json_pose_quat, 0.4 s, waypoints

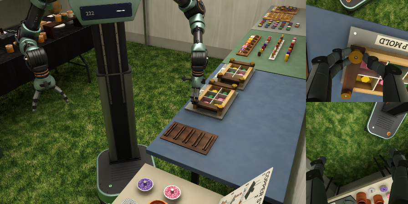R 269 -309 192, 0 0 -100, -38 92 0, 126, tips 0 -75 146, 12 74 147, -12 74 147. L 208 417 73, 0 0 -100, -86 51 0, 20, tips 0 18 145, 12 -19 146, -12 -18 146. Base. Camera 1404 -10 881, -83 13 -55, 18 98 -4
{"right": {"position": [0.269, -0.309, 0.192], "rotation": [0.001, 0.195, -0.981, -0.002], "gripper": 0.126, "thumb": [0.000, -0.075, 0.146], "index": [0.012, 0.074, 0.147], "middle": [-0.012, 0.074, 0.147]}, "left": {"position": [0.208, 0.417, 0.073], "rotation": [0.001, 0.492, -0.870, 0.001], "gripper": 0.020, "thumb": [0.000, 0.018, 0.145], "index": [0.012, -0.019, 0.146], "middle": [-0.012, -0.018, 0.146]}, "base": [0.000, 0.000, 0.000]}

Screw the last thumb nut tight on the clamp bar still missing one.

{"left": {"position": [0.210, 0.418, 0.073], "rotation": [0.002, 0.044, -0.999, 0.000], "gripper": 0.005, "thumb": [0.000, 0.009, 0.141], "index": [0.012, -0.012, 0.144], "middle": [-0.012, -0.011, 0.144]}, "base": [0.000, 0.000, -0.001]}
